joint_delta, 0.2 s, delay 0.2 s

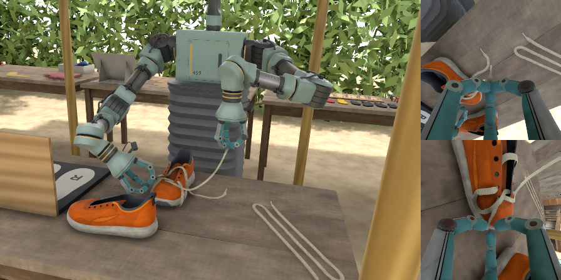R joints 49 16 -35 53 119 -108 4, 560 -69 41, -18 73 -66, 74 54 40, 14, tips 0 -15 133, 13 7 133, -12 7 132. L joints 73 36 -70 110 127 -131 23, 465 163 171, 0 0 -100, 9 100 0, 0, tips 0 6 134, 6 -4 134, -6 -4 134. Torso joints 397. Base. Camera 1478 313 535, -93 -19 -32, -22 97 5

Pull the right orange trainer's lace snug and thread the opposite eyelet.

R490485499495479520487499t500500500i499500500m500500500 Lt500494495i492505494m507505494 B500500500
